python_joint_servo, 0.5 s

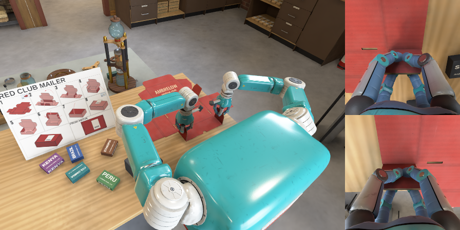R joints 48 68 -46 120 -100 92 -75, 393 -302 51, 1 3 -100, 68 -74 -2, 2, tips 0 -7 123, 7 0 123, 0 8 123, -8 0 123. L joints 90 13 -80 83 -93 81 -50, 399 -65 50, 0 -3 -100, -74 -67 2, 2, tips 0 8 123, 8 0 123, 0 -8 124, -8 0 123. Torso joints 393. Base. Camera -119 420 861, 55 -43 -71, -55 -83 8
right.servo_j([0.834, 1.187, -0.808, 2.094, -1.754, 1.600, -1.304])
right.gripper.move(0.002)
right.move_thumb(0.000, -0.007, 0.123)
right.move_index(0.007, 0.000, 0.123)
right.move_middle(0.000, 0.008, 0.123)
right.move_ring(-0.008, 0.000, 0.123)
left.servo_j([1.564, 0.224, -1.396, 1.454, -1.631, 1.411, -0.870])
left.gripper.move(0.002)
left.move_thumb(0.000, 0.008, 0.123)
left.move_index(0.008, 0.000, 0.123)
left.move_middle(0.000, -0.008, 0.124)
left.move_ring(-0.008, 0.000, 0.123)
torso.move(0.393)
base.move(0.000, 0.000, 0.000)

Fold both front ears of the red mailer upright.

right.servo_j([0.907, 1.058, -0.853, 2.080, -1.781, 1.647, -1.226])
right.gripper.move(0.000)
right.move_thumb(0.000, 0.008, 0.113)
right.move_index(-0.013, 0.000, 0.108)
right.move_middle(0.000, -0.014, 0.108)
right.move_ring(0.013, 0.000, 0.108)
left.servo_j([1.529, 0.368, -1.403, 1.630, -1.641, 1.403, -0.804])
left.gripper.move(0.000)
left.move_thumb(0.000, -0.008, 0.113)
left.move_index(-0.016, 0.000, 0.107)
left.move_middle(0.000, 0.018, 0.107)
left.move_ring(0.013, 0.000, 0.108)
